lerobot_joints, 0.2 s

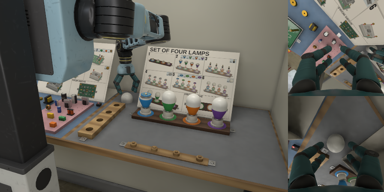R joints 80 12 -103 63 -91 78 -78, 519 -66 60, -9 -7 -99, 65 -76 0, 58, tips 19 -37 131, 19 37 131, -19 37 131, -19 -37 131. L joints 88 50 -89 121 -92 90 26, 398 149 202, 1 0 -100, 70 -71 0, 19, tips 19 18 131, 19 -18 131, -19 -18 131, -19 18 131. Torso joints 741. Base. Camera -477 -510 469, 87 31 -38, 34 -94 1
{"right_j1.pos": 79.7, "right_j2.pos": 11.8, "right_j3.pos": -102.8, "right_j4.pos": 63.3, "right_j5.pos": -91.0, "right_j6.pos": 78.3, "right_j7.pos": -77.9, "right_grip.pos": 52, "right_thumb_x.pos": 18.5, "right_thumb_y.pos": -36.8, "right_thumb_z.pos": 130.9, "right_index_x.pos": 18.6, "right_index_y.pos": 37.0, "right_index_z.pos": 131.3, "right_middle_x.pos": -18.6, "right_middle_y.pos": 36.9, "right_middle_z.pos": 131.3, "right_ring_x.pos": -18.6, "right_ring_y.pos": -36.9, "right_ring_z.pos": 131.3, "left_j1.pos": 88.4, "left_j2.pos": 49.7, "left_j3.pos": -89.4, "left_j4.pos": 121.1, "left_j5.pos": -91.7, "left_j6.pos": 90.0, "left_j7.pos": 26.1, "left_grip.pos": 17, "left_thumb_x.pos": 18.6, "left_thumb_y.pos": 17.8, "left_thumb_z.pos": 131.4, "left_index_x.pos": 18.6, "left_index_y.pos": -17.8, "left_index_z.pos": 130.8, "left_middle_x.pos": -18.6, "left_middle_y.pos": -17.7, "left_middle_z.pos": 131.1, "left_ring_x.pos": -18.6, "left_ring_y.pos": 17.8, "left_ring_z.pos": 130.8, "t1.pos": 741.3, "forward.pos": 0.0, "left.pos": 0.0, "turn_left.pos": 0.0}

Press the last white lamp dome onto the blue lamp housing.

{"right_j1.pos": 76.5, "right_j2.pos": 9.8, "right_j3.pos": -103.9, "right_j4.pos": 59.1, "right_j5.pos": -92.3, "right_j6.pos": 75.3, "right_j7.pos": -79.4, "right_grip.pos": 51, "right_thumb_x.pos": 18.3, "right_thumb_y.pos": -37.5, "right_thumb_z.pos": 131.2, "right_index_x.pos": 18.6, "right_index_y.pos": 36.7, "right_index_z.pos": 131.2, "right_middle_x.pos": -18.6, "right_middle_y.pos": 36.9, "right_middle_z.pos": 131.3, "right_ring_x.pos": -18.6, "right_ring_y.pos": -36.8, "right_ring_z.pos": 131.2, "left_j1.pos": 88.4, "left_j2.pos": 49.7, "left_j3.pos": -89.4, "left_j4.pos": 121.1, "left_j5.pos": -91.7, "left_j6.pos": 90.0, "left_j7.pos": 26.1, "left_grip.pos": 17, "left_thumb_x.pos": 18.6, "left_thumb_y.pos": 17.8, "left_thumb_z.pos": 131.4, "left_index_x.pos": 18.6, "left_index_y.pos": -17.6, "left_index_z.pos": 130.7, "left_middle_x.pos": -18.6, "left_middle_y.pos": -17.9, "left_middle_z.pos": 130.5, "left_ring_x.pos": -18.6, "left_ring_y.pos": 17.9, "left_ring_z.pos": 130.8, "t1.pos": 741.3, "forward.pos": 0.0, "left.pos": -0.1, "turn_left.pos": 0.0}
